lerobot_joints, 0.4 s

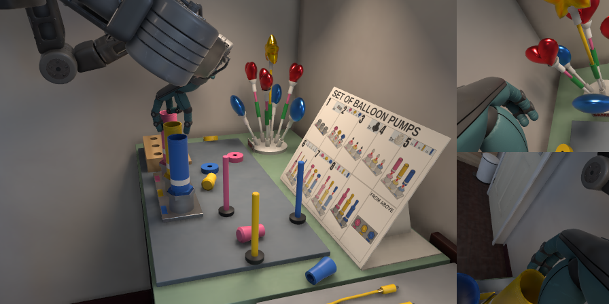R joints 52 23 -84 94 91 -72 -78, 329 28 962, 0 0 -100, -78 62 0, 54, tips 15 12 124, 24 82 125, 6 81 126, -10 40 66. L joints -3 13 2 119 -8 -86 36, 477 350 1015, 0 -1 -100, -81 -58 0, 56, tips 15 -11 125, 23 -82 126, 6 -83 125, -10 -40 66. Torso joints 532. Base. Camera 209 -912 1285, 25 89 -38, 96 -27 -1
{"right_j1.pos": 52.2, "right_j2.pos": 23.0, "right_j3.pos": -84.5, "right_j4.pos": 94.4, "right_j5.pos": 90.8, "right_j6.pos": -72.3, "right_j7.pos": -77.9, "right_grip.pos": 57, "right_thumb_x.pos": 15.1, "right_thumb_y.pos": 12.0, "right_thumb_z.pos": 124.4, "right_index_x.pos": 24.0, "right_index_y.pos": 81.7, "right_index_z.pos": 125.4, "right_middle_x.pos": 6.0, "right_middle_y.pos": 81.3, "right_middle_z.pos": 125.5, "right_ring_x.pos": -9.9, "right_ring_y.pos": 40.1, "right_ring_z.pos": 66.0, "left_j1.pos": -3.2, "left_j2.pos": 13.5, "left_j3.pos": 2.0, "left_j4.pos": 118.5, "left_j5.pos": -7.9, "left_j6.pos": -85.6, "left_j7.pos": 36.4, "left_grip.pos": 59, "left_thumb_x.pos": 15.0, "left_thumb_y.pos": -11.0, "left_thumb_z.pos": 124.8, "left_index_x.pos": 23.5, "left_index_y.pos": -82.1, "left_index_z.pos": 125.5, "left_middle_x.pos": 5.8, "left_middle_y.pos": -82.6, "left_middle_z.pos": 124.9, "left_ring_x.pos": -9.9, "left_ring_y.pos": -40.1, "left_ring_z.pos": 65.9, "t1.pos": 532.0, "forward.pos": 0.0, "left.pos": 0.0, "turn_left.pos": 0.0}

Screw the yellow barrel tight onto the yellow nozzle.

{"right_j1.pos": 58.2, "right_j2.pos": 9.5, "right_j3.pos": -90.6, "right_j4.pos": 82.1, "right_j5.pos": 93.2, "right_j6.pos": -94.3, "right_j7.pos": -111.6, "right_grip.pos": 57, "right_thumb_x.pos": 15.2, "right_thumb_y.pos": 12.1, "right_thumb_z.pos": 124.4, "right_index_x.pos": 24.0, "right_index_y.pos": 82.0, "right_index_z.pos": 125.4, "right_middle_x.pos": 6.0, "right_middle_y.pos": 81.2, "right_middle_z.pos": 125.5, "right_ring_x.pos": -9.9, "right_ring_y.pos": 40.1, "right_ring_z.pos": 65.3, "left_j1.pos": -3.2, "left_j2.pos": 13.5, "left_j3.pos": 2.1, "left_j4.pos": 118.5, "left_j5.pos": -7.8, "left_j6.pos": -85.6, "left_j7.pos": 36.4, "left_grip.pos": 59, "left_thumb_x.pos": 14.9, "left_thumb_y.pos": -11.1, "left_thumb_z.pos": 124.8, "left_index_x.pos": 23.5, "left_index_y.pos": -82.0, "left_index_z.pos": 125.5, "left_middle_x.pos": 5.8, "left_middle_y.pos": -83.0, "left_middle_z.pos": 124.8, "left_ring_x.pos": -9.9, "left_ring_y.pos": -40.1, "left_ring_z.pos": 65.4, "t1.pos": 532.0, "forward.pos": 0.0, "left.pos": 0.0, "turn_left.pos": 0.0}
